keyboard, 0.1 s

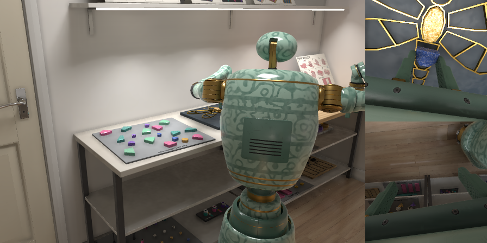R 840 486 1557, 0 100 0, -70 0 -71, 110. L 256 571 1972, 0 100 0, 79 0 62, 38. Base. Camera 638, 0 32 95, 100 0 0

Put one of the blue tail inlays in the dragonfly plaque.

L> x4
